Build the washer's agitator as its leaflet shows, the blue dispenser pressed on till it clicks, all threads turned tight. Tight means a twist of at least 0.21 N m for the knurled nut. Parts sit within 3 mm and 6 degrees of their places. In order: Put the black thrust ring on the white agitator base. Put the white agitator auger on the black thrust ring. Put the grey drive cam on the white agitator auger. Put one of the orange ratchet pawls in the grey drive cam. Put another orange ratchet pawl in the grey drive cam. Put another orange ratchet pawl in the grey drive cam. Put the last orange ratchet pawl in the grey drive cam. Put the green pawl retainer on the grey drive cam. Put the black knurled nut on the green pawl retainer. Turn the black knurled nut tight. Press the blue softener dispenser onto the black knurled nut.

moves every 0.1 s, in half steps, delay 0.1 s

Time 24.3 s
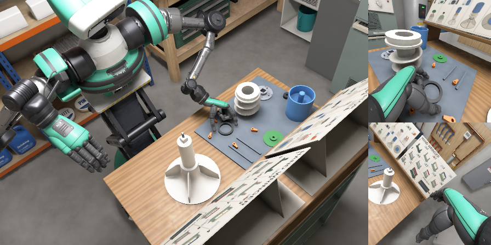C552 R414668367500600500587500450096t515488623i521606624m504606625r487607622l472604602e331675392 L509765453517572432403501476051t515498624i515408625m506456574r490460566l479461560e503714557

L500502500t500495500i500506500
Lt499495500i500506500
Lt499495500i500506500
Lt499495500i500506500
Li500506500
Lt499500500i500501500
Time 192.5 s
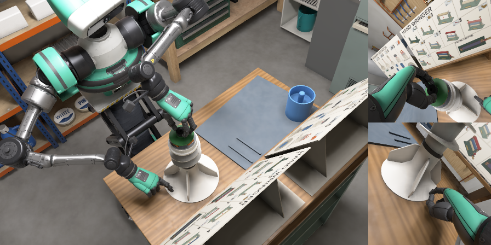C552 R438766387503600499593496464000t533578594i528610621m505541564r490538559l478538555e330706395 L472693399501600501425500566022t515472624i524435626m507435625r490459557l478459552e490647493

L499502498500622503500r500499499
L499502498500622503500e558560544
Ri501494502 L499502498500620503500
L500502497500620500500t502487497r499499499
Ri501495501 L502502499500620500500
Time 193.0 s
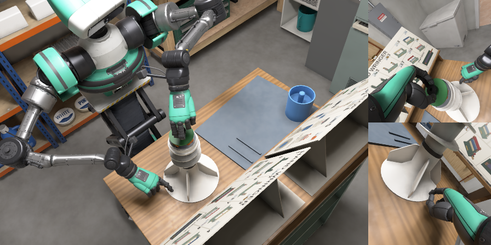C552 R438766387504600499593496464000t533578594i529609622m505541564r490538559l478538555e329706395 L472693399501600501518499598022t514473624i524436626m507436625r490458556l478459551e502662500

L502502499500622500500e491552451
L500502497501622502500
L500502497501622502500t500490497i499505498m500504498
L500504497501608502500t500497499i500502499m500501499
L499504498500594500500t499500500i500499500m500499500
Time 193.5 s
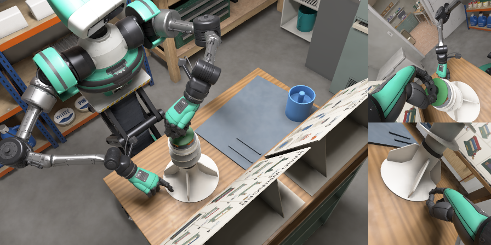C552 R438766387503600499593496464000t533578594i529610621m505541564r490538559l478538555e330706395 L472693399501600500593499537023t516473624i524435625m507436625r490457556l478458551e494671483

L502502499502580499500t499501500m500498500
L500502500503552498500t499501500i500498500m500497500
Lt499502500i500498500m500497500
Lt500505500i500494500m500494501r500501501l500501501
L504500502500500497500t500507499i500493500m500493500r500501502
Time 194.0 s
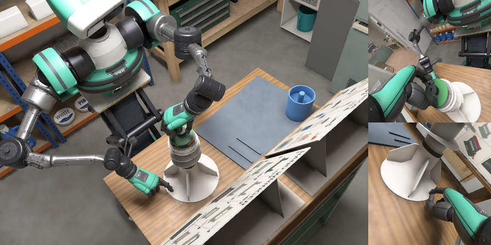C552 R438766387504600499593496464000t533578594i529610621m505541564r490538559l478538555e330706395 L472693399501600500600499500031t515477625i524431626m507432625r490458556l478459551e480669472

Lt500504500r500502506l501502505
Lt500501500r500501504l501501504
Ll501502504
L503500498500482500500r500500502l501501503e527496522
L502500499500452500500
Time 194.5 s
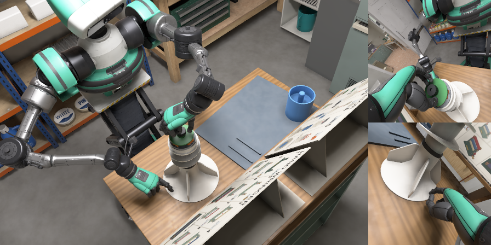C552 R438766387504600499593496464000t533578594i529610621m505541564r490538559l478538555e330706395 L472693399502600500600498503040t515481624i524426625m507426625r490459561l479462557e482669473

Ri500493503 L504500502498428501500r500500502
L502500503498410501500r500500502l500500501
L503498500498392501500r500500502l500500501
Ri500494502 L500498500498380501500r500500502e559478594
Ri500495502 L499498498498378501500r500500502l500499501
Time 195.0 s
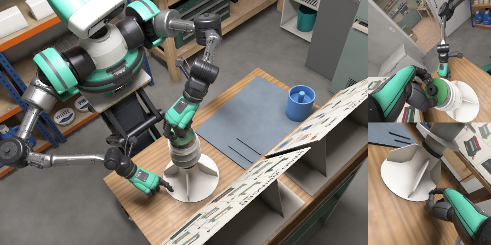C552 R438766387504600499593496464000t533578594i529609622m505541564r490538559l478538555e329706395 L472693399502600501568498574040t515481624i524426625m507426625r490460565l479462559e501668493

L499500498498380501500
Ri500495501 L499500498497382500500e496436537
Ri500494501 L500500497497382500500
L503500498499378498500
L503502498499374498500e442434462
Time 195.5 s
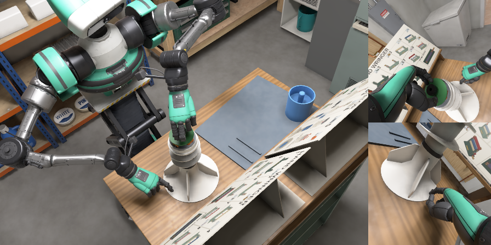C552 R438766387503600499593497464000t533578594i528610621m505541564r490538559l478538555e330706395 L471693400500600501472499596040t515481624i524426625m507426625r490460566l478461559e499654500

Ri501494502 L502500496499372496500
L502498496499370496500t500497500i500503500m500502500e413454429
L502500496500370497500t500495500i500505500m500504500
L503500498502370499500t500495500i500505500m500504500
L502500499502370499500t500495500i500505500m500504500
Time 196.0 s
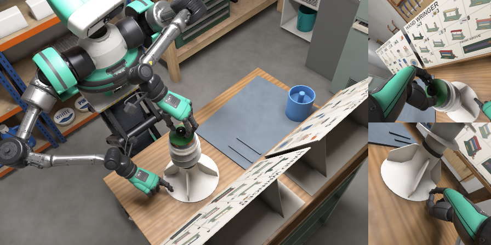C552 R438766387503600499593497464000t533578594i529610621m505541564r490538559l478538555e330706395 L472693399499600499402499519032t515476624i524430625m507430625r490460566l478461559e479645483

L500500500502378499500t500496500i500505500m500504500
L498502501502420499500t500496500i500505500m500504500
Ri500494503 L498502501503466500500t499500500i500505500m500504500
L501502502t500495499i499503499m500502499
Lt502482495i498509497m499508497r500500498l501500498
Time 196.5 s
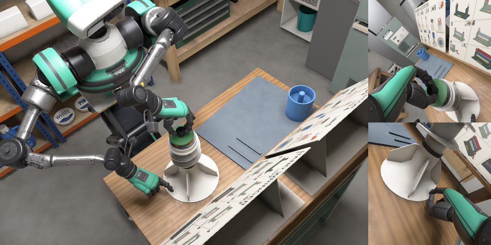C552 R438766387504600499593496464000t533578594i529610622m505541564r490538559l478538555e330706395 L472693399499600499408499461025t515474625i524435626m507433625r490460566l478461559e467651472

Lt503470489i497514495m499513495r500500497
Ri501495502 L502502499502526499500t504467486i497516494m499514494l501500497e524496514
L502500499500572500500t504467487i497518494m499514494r500500497
Ri500496501 L503500500498610501500r500500497l501500498
Ri500495501 L503502500500626503500t503476491i498515495m500511496l500500498
